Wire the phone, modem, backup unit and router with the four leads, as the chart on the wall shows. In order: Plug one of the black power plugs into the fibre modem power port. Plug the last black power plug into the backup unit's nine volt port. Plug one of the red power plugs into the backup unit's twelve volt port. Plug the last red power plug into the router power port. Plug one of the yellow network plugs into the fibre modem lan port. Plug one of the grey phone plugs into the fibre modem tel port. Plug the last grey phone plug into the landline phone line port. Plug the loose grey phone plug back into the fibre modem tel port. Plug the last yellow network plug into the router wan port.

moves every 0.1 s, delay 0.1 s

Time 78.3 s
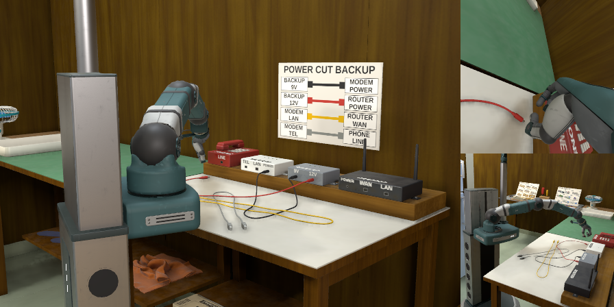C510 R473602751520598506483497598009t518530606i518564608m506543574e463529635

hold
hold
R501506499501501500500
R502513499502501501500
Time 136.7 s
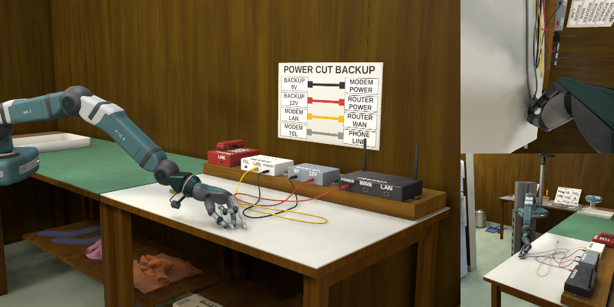C510 R498613597537565433592482534000t515535624i516557625m507543569e384533645

R500495500m500500497
R500490500m500500497
R500485500t501507498m500501498
R500478500m500501498
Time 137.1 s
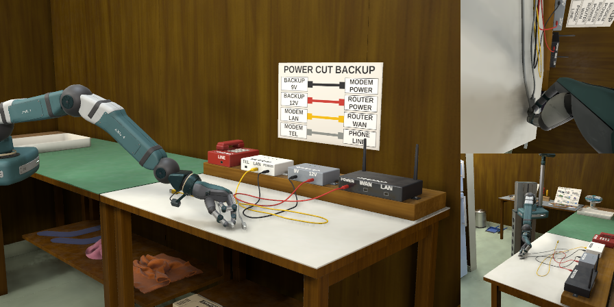C510 R498610597537565433592482534000t515535624i516557625m507544565e383530646

R500472500
R500473500
R500479500
R500489500
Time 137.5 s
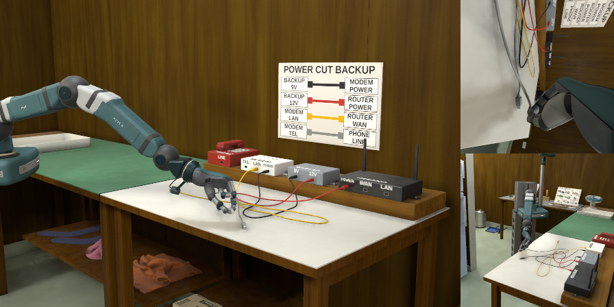C510 R498600597537565433592482534000t515535624i516557625m507545564e381523646

hold
hold
R491499508502500503500
R481499517504500505500
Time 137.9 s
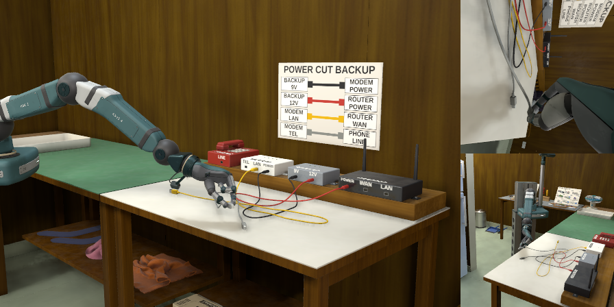C510 R498599597537565434592483534000t515535624i516557625m507545564e381521647

R471501526506500508500t501508498i501492498
R468508529508500509500t501509497i501491497m500500499
R475521522506500508500t502511497i502489496
R486531512503500505500t502512496i502487495
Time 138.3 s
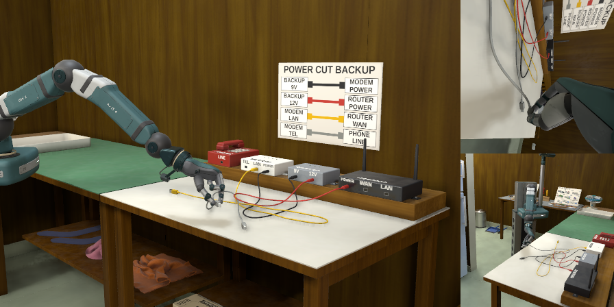C510 R486600608530574440594489533000t515535624i516557625m507545564e377511651

R495532504t502511497i502489496
R499523501t501507498i501494498
R499511501
hold
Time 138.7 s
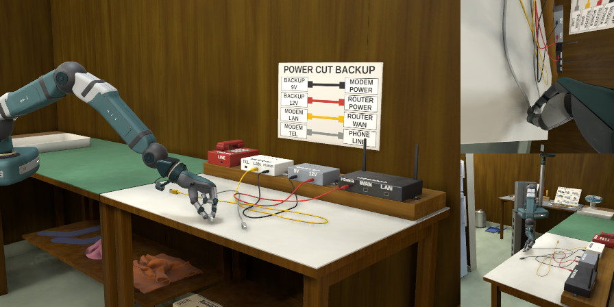C510 R484612610528576441594492533000t515535624i517557625m507545563e379515650

R500500500
hold
Rt500506498i500494498m500500501
R500501500t500505499i500495499
R500502500t500504499i500496499m500500502
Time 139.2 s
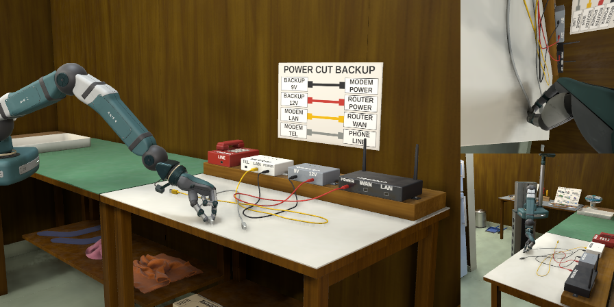C510 R484612610528576441594492533001t515535624i516557625m507545564e379516650

R500502500m500500503
R500502500t501504499
Rm500499502
Rt501503499i501497499
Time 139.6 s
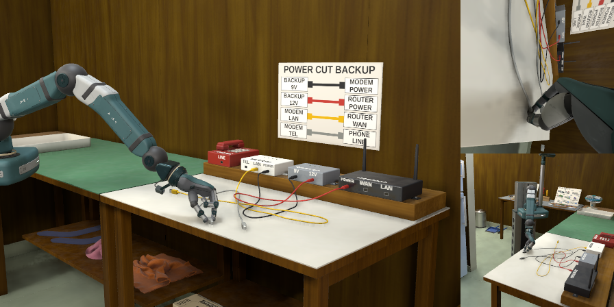C510 R484613610528576441594492533001t515535624i516557626m507544567e380516650

Rt500501500i500499500m500500499
Rt500499500i500501500
Rt500497500i499503500
Rt500495500i499505500
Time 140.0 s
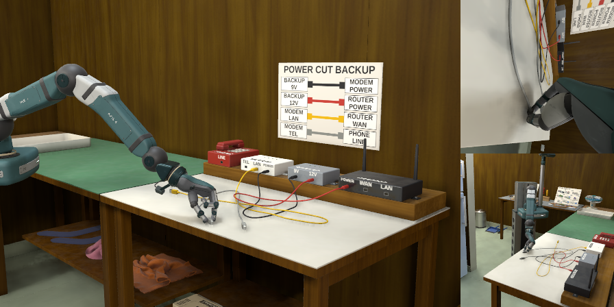C510 R484613610528576441594492533003t515534625i516558626m507544566e380516650

Rt500490500i499511500m500499503
Rt500493500i499508500m500499505
Rt500496500m500500505
Rm499500505
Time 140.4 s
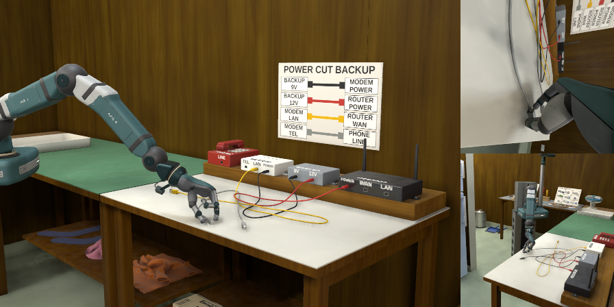C510 R484613610528576441594492533015t515525625i515567626m507543570e380516650

Rm499500502
Rt501500500m500500502
Rm500500502
hold
Rt501501500
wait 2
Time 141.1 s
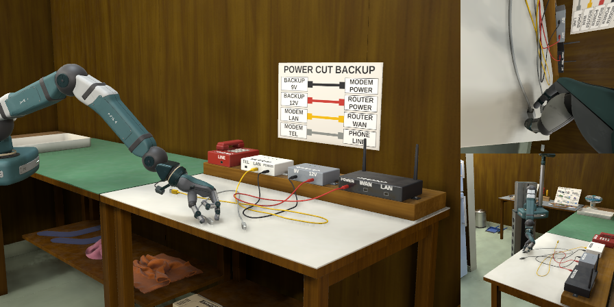C510 R484613610528576441594492533015t515526625i515568626m506543574e380516650

R500491501502501500500
R500482502504502500500
R499476504508505501500
R499476506512508503500
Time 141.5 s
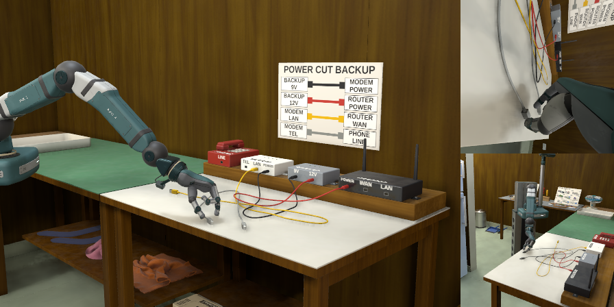C510 R484607611525579445595490529015t515526625i515568626m506543574e378512651

R499479506514509504500
R499484506513508504500
R500488504509506503500
R500492503506505502500
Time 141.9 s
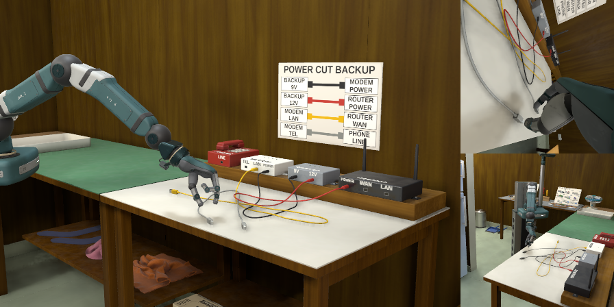C510 R483601613516589457598491517015t515526625i515568626m506543574e376508652

hold
R500498501501501500500
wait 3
R500500498t500502500i501497500
R499500497500501500500
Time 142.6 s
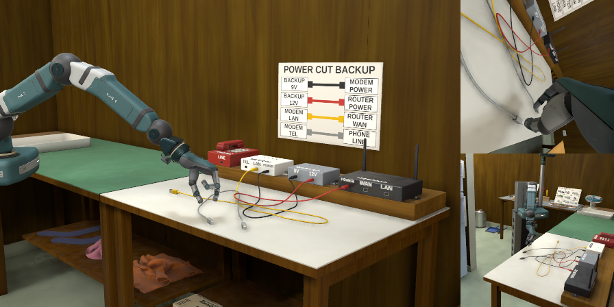C510 R483600614514590459599491515015t515526625i515568626m506543574e376508652

R499500497
hold
hold
hold
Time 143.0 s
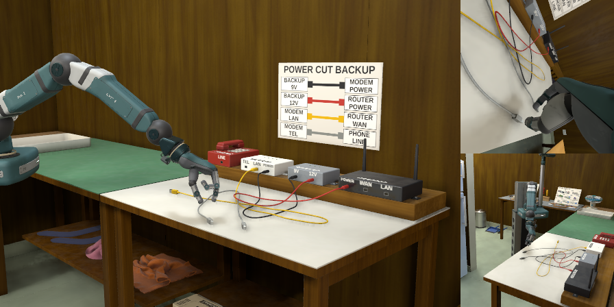C510 R483600613514590459599491514011t516528625i516566626m506543574e375508651

R500505498497499497500
R501511495495498494500t499499500i499501500
R501518493493497493500
R501522493493497494500
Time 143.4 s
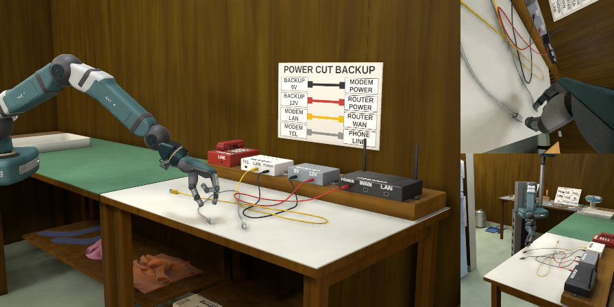C510 R483603611520587454598486517012t515527625i515566626m506543574e376510651

R502523494495498495500
R501520496
R501515498
R500510499500500500500t500506500i501493500
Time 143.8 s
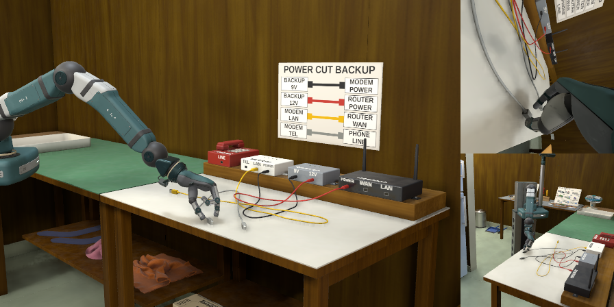C510 R484612609525584451597483519013t515527625i515566626m506543574e379515649

R500505500
Rt501506500i501492500
Rt501505500i500492500
Rt501505500i500493500
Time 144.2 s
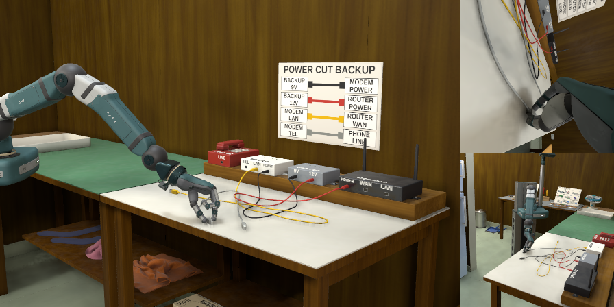C510 R484613609525584451597483519003t514533625i516558627m506543574e379516649

Rt501506500i501493499
Rt501504499i501493498m500500499
Rt502504498m500500497
hold
